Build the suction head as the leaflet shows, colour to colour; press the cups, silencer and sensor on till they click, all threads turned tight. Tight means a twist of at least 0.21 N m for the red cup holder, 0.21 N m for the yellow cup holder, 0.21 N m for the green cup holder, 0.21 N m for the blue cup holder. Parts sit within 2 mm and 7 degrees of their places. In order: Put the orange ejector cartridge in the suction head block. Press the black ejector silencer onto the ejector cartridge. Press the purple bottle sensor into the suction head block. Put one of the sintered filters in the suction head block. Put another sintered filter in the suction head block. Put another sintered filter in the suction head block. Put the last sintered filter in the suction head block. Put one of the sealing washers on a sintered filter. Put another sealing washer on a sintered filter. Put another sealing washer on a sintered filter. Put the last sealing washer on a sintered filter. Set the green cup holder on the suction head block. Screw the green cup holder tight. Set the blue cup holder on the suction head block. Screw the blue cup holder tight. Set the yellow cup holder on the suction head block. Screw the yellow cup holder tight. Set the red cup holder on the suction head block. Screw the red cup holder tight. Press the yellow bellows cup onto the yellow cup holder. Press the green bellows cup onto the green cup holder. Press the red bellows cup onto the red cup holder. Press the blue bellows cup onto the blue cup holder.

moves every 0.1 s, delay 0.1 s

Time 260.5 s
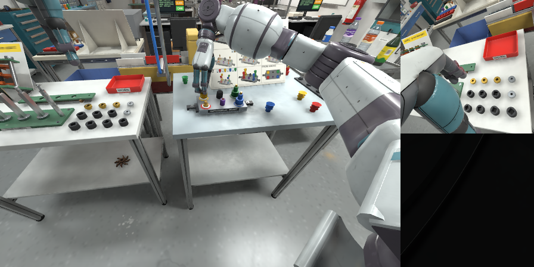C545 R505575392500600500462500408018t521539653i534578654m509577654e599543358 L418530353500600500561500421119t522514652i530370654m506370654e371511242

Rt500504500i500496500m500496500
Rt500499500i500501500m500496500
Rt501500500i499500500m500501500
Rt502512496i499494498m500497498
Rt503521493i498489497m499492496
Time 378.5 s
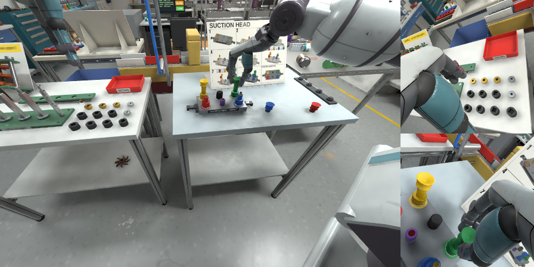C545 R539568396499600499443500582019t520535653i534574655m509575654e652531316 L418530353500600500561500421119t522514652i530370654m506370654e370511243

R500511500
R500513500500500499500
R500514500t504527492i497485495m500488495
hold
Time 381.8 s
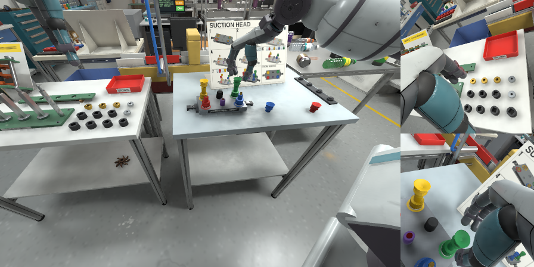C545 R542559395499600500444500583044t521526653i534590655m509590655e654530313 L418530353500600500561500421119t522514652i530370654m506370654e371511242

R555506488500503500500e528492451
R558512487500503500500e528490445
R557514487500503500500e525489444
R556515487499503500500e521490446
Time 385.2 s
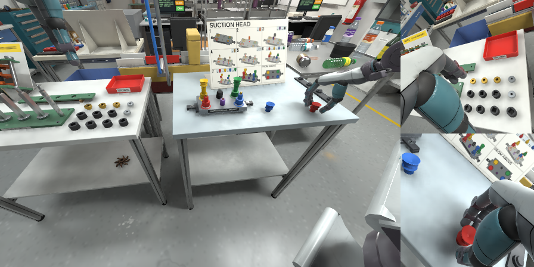C545 R621587378500600500456500590034t521530653i534585655m509584655e674528249 L418530353500600500561500421119t522514652i530370654m506370654e371511242

Rt500503500i500495500m500495500
Rt500504500i500495500m500495500
Ri500495500m500495500
Rt500504500i500495500m500494500
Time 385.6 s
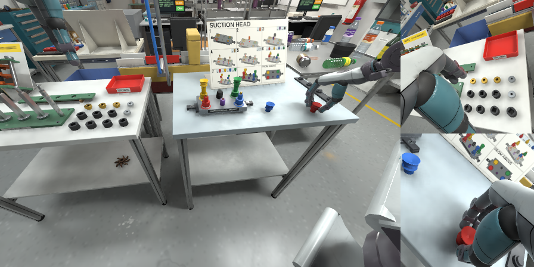C545 R621587378500600500456500590025t522533653i534579655m509579655e674528249 L418530353500600500561500421119t522514652i530370654m506370654e371511242

Rt500504499i500498499m500498499
Rt501514497i499495498m500495497
Rt502523493i498491496m499491495
R500496500t502525492i498489496m499489495
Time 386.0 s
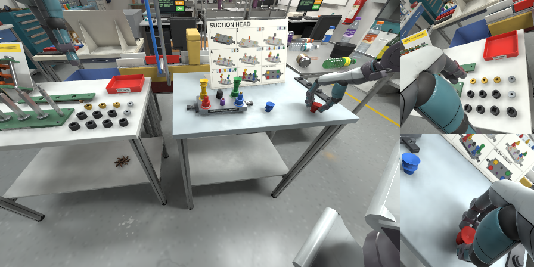C545 R621587378500600500456500590021t521536653i534578654m509577654e673528249 L418530353500600500561500421119t522514652i530370654m506370654e371511242

R499488500i498487496m499488495
R491482500500498500500
R475481499500496500500m500490496
R459482500500493500500e499499519
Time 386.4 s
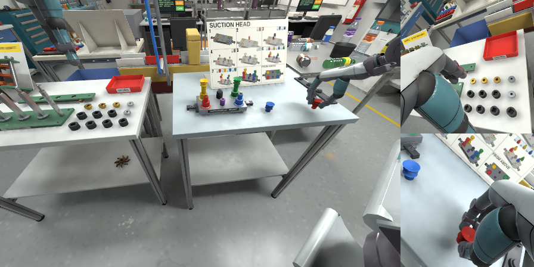C545 R617581378500600500454500589015t521539652i533576654m508574653e673527250 L418529353500600500561500421119t522514652i530370654m506370654e370511242

R449484500500492500500e498500526
R446485500499491500500e498500529
R444486499499491500500e497498531
R444486499500491501500e495500534
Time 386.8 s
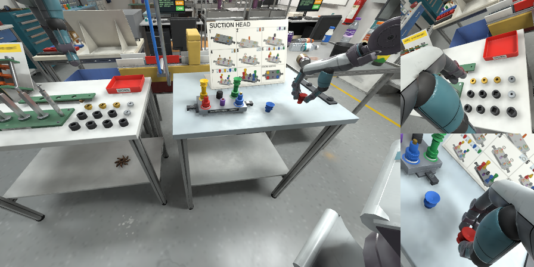C545 R596575377501600500444501583014t521540651i533575654m509574653e672526261 L418530353500600500561500421119t522514652i530370654m506370654e370511242

R444486500500491501500t504520494i498488497m499490497e494500536
R444486500500491501500e493501538
R445486499500491500500e490502542
R444486499500491500500e489504543
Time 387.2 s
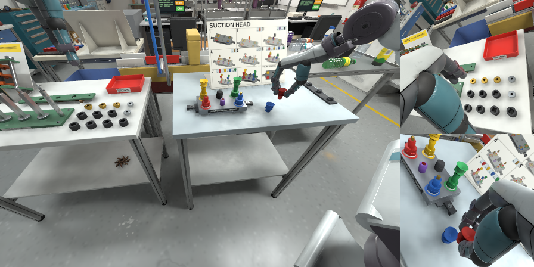C545 R574570377500600500434500575014t521540652i533575654m509573654e670527277 L418530353500600500561500421119t522514652i530370654m506370654e371511242

R444486499500491500500e486505546
R444486500500491501500e483506548
R445485500500491501500e480506549
R445486499500491501500e477508550
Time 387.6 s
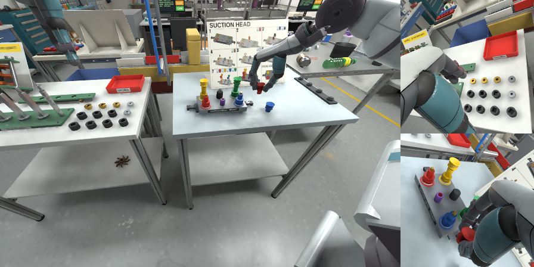C545 R552564377500600500425500566013t521540652i533575655m508572654e663529296 L418530353500600500561500421119t522514652i530370654m506370654e371511242

R444486499500491500500
R444486499500492500500
R444486499500492500500
R444488499500491501500
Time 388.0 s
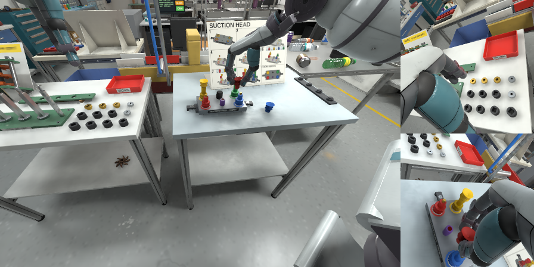C545 R530558377501600500418501557013t521540652i533575655m508572653e652532317 L418530353500600500561500421119t522514652i530370654m506370654e371511242

R444491499500491501500i498487495m500493496
R450499499500492500500
R460512500500493500500
R475519500500495500500
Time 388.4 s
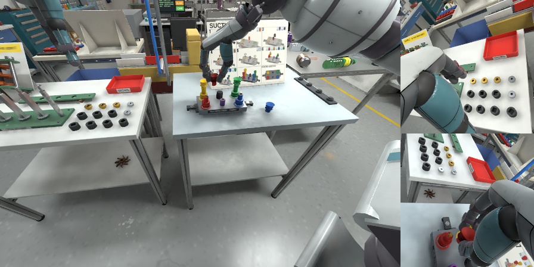C545 R510558376501600500412501547013t521540652i533575654m509572653e638535333 L418530353500600500561500421119t522514652i530370654m506370654e371511242

R488520500
R497514499
hold
hold
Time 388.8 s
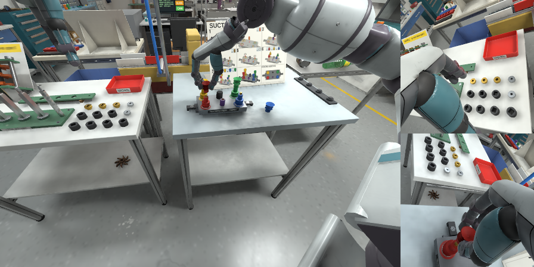C545 R506564376501600500411501545014t521539652i534576654m509573653e636537335 L418530353500600500561500421119t522514652i530370654m506370654e370511242

hold
hold
R500504501500500501500
R501507502
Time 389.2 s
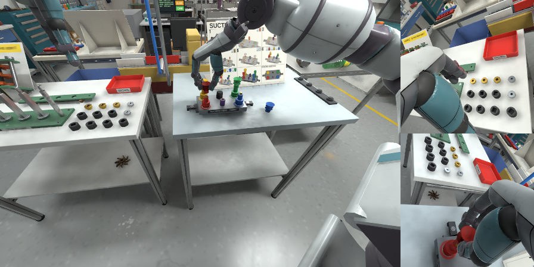C545 R506564376500600500411500545017t522538652i534576655m509574653e636537334 L418530353500600500561500421119t522514652i530370654m506370654e371511242

R501509501
R500508501
R499507500
R500507500
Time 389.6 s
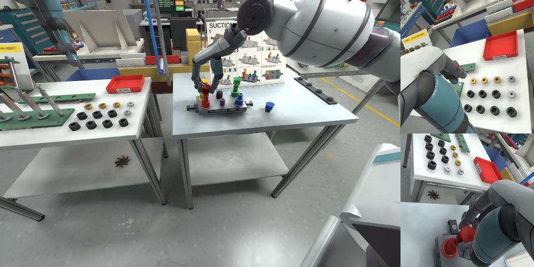C545 R506568377500600500411500545019t522537653i534577655m509574654e637537334 L418530353500600500561500421119t522514652i530370654m506370654e370511242

R500507499
R500507500t503525492m500491497
R500509500
R500511500
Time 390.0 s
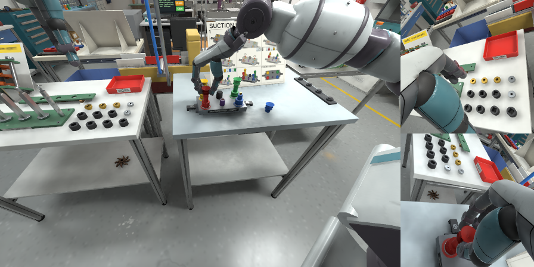C545 R506569377499600500411499546019t522536653i535577655m509575654e637537334 L418530353500600500561500421119t522514652i530370654m506370654e370511243

R500513500
R500515500t502525492i497487496m499489495
hold
hold
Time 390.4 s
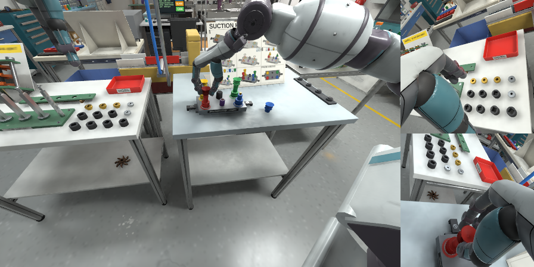C545 R506569377499600501411498546019t521536653i534577655m508575653e638537334 L418530353500600500561500421119t522514652i530370654m506370654e370512243

hold
R500510501
R500505501
R499501501
R499498500
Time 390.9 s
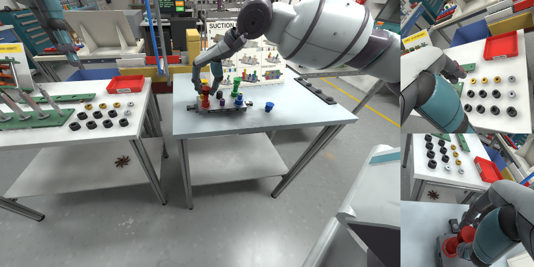C545 R507569377499600500411499546020t521536653i534577655m507575653e638537333 L418530353500600500561500421119t522514652i530370654m506370654e370511243

R500497500
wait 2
Rt502519495i498490497m500491497
Rt500507499i499496499m500497499
Rt500499500i500501500m500501500
hold
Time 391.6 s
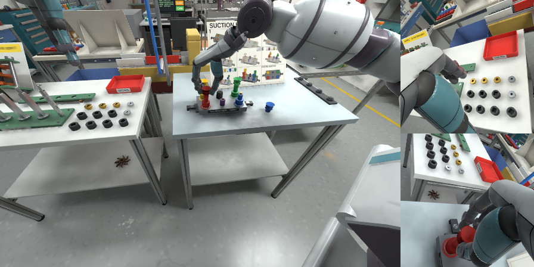C545 R507568377499600500411500545021t521535653i534578655m507575654e637537333 L418530353500600500561500421119t522514652i530370654m506370654e370511242

Ri500501500
Rt500500499i500501500m500501500
Rt500498500i500503500m500503500
Rt500494500i499508500m500509500
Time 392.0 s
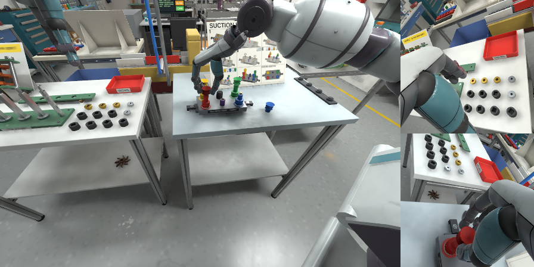C545 R507568377499600500411500546026t522533653i535581655m507578654e637537333 L418530353500600500561500421119t522514652i530370654m506370654e370511242

Rt500490500i499510499m501513499
Rt500493500m501510500
Rt500497500
Ri500501500
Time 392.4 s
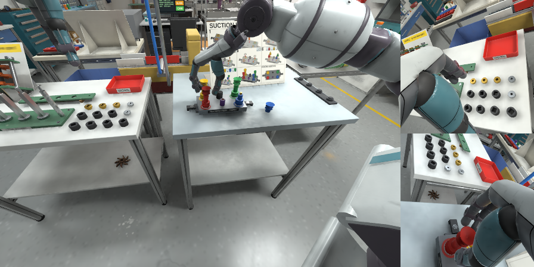C545 R507568377500600500411500546045t521525653i534590654m508590654e637537333 L418530353500600500561500421119t522514652i530370654m506370654e370511242

R500499500
R500492500m501500500
R501483500
R509475500500502500500
R520472501500504500500
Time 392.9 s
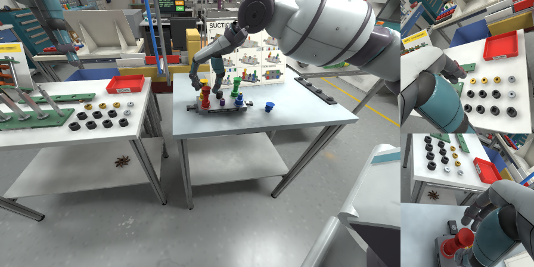C545 R507564377500600500411500546045t521525653i534590654m509590654e637536333 L418530353500600500561500421119t522514652i530370654m506370654e370511242

R537482501500506500500
R551496501500508500500
R559507501500508500500e540491452
R560510502500508500500e537492449
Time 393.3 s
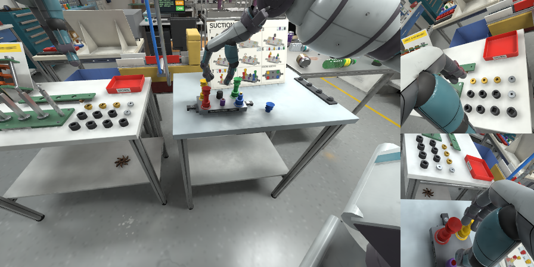C545 R523558377500600500416500554045t521525653i534590654m509590654e650532319 L418530353500600500561500421119t522514652i530370654m506370654e371511242

R558511502500508500500
R557512501499509499500
R558510502500508499500
R558511502500508499500e523492450
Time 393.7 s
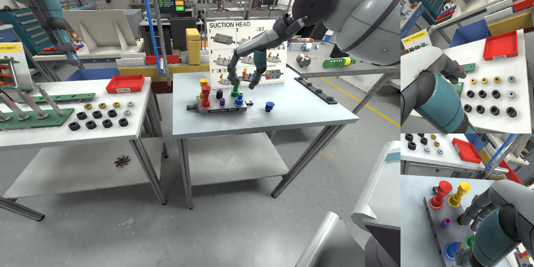C545 R546562377500600500422500563045t521525653i534590654m509590654e662528298 L418530353500600500561500421119t522514652i530370654m506370654e370511242

R557515501500508500500e520496451
R553519501500508500500e516497455
R542526501500507500500e511495464
R528529501500506499500e507496476
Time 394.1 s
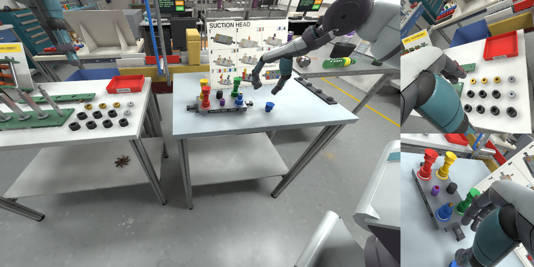C545 R568569378499600500429499571045t521525653i534590654m509590654e669526280 L418530353500600500561500421119t522514652i530370654m506370654e370511242

R514526501e504498487
R506520500e501499495
R502511500
R500504500500500500500
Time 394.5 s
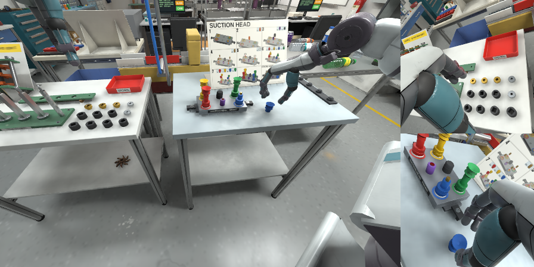C545 R573578378500600500432500574045t521525653i534590654m509590654e670526277 L418530353500600500561500421119t522514652i530370654m506370654e371511242

hold
R500500500
hold
R500503500
R500508500
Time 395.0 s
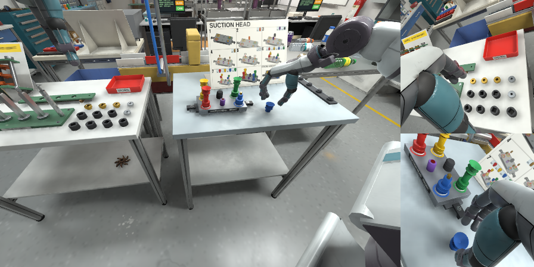C545 R573579378500600500432500574045t521525653i534590654m509590654e670526277 L418530353500600500561500421119t522514652i530370654m506370654e371511242

R500514500
R500518500
R500518500
R500514500
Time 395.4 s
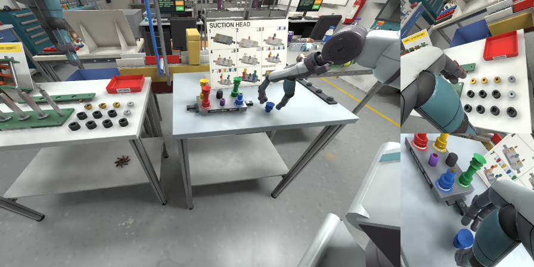C545 R573585378500600500432500574045t521525653i534590654m509590654e669525277 L418530353500600500561500421119t522514652i530370654m506370654e370511242

R500507500
R500503499
hold
R500500500
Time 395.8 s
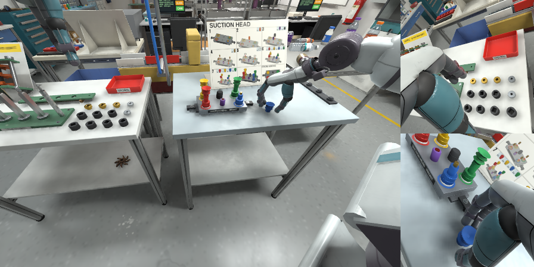C545 R573587378500600500432500574045t521525653i534590654m509590654e669525277 L418530353500600500561500421119t522514652i530370654m506370654e371511242

hold
Rt500501500i500499500m500499500
Rt500505500i500496500m500495500
Ri500496500
Rt500504500i500496500m500495500
Rt500503500i500496500m500495500
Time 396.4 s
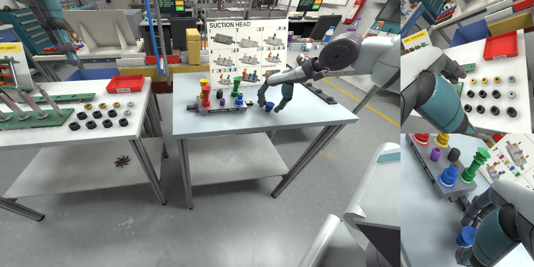C545 R573587378500600500432500574036t522529653i534587654m509586654e669525277 L418530353500600500561500421119t522514652i530370654m506370654e370511242

Rt500503500i500496500m500495500
Rt500503500i500496500m500495500
Rt500504500i500496500m500495500
Rt500504500i500496500m500495500
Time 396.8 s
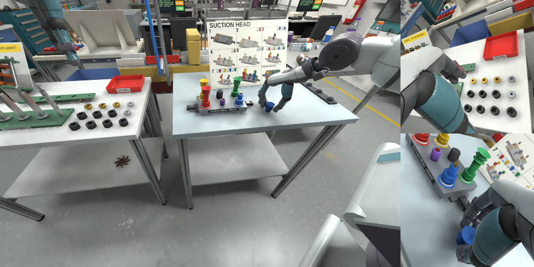C545 R573587378500600500432500574028t522533653i534582654m509580654e669525277 L418530353500600500561500421119t522514652i530370654m506370654e370511242

Rt500499500i500496500m499500500
Ri500496500m500501500
Ri500495500
Rt500510498i499498499m500495498
